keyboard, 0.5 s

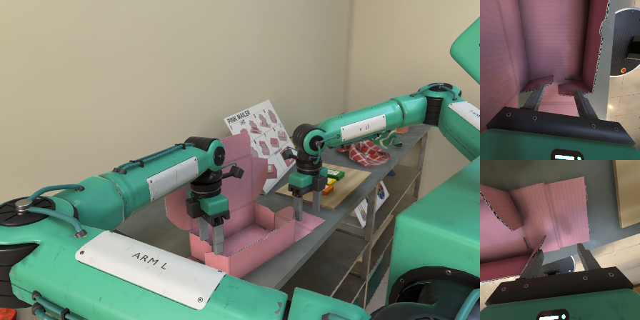R 171 443 818, 0 100 0, 76 -1 65, 68. L -82 419 648, 1 100 -2, 54 -2 -84, 61. Base. Camera 501, -1 33 94, 100 4 0

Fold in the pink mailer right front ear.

R> a61 f1 s23 L> z3
